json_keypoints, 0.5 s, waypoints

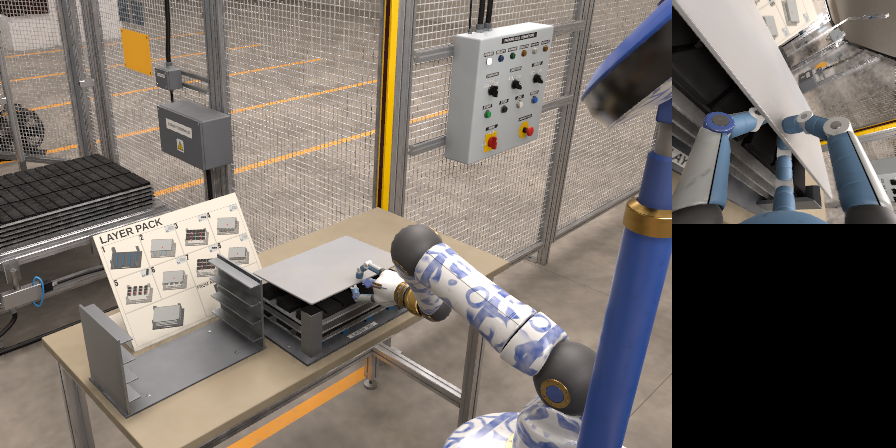R 729 -190 933, 99 1 -14, 8 -87 49, 15, tips 0 -20 146, 3 4 137, -18 10 147. Base. Camera -311 844 1773, 67 -61 -43, -67 -74 1
{"arm": {"points": [610.3, -190.5, 950.7, 727.7, -174.5, 924.8, 730.4, -204.7, 941.8], "thumb": [0.0, -20.3, 145.9], "index": [2.6, 4.2, 136.7], "middle": [-18.0, 10.5, 146.8]}, "base": [0.0, 0.0, 0.000]}

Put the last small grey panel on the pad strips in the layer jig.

{"arm": {"points": [611.1, -190.3, 929.8, 727.5, -176.1, 900.0, 730.5, -203.0, 915.1], "thumb": [0.0, -13.0, 142.8], "index": [-11.6, -5.8, 124.7], "middle": [-3.2, 15.0, 142.0]}}
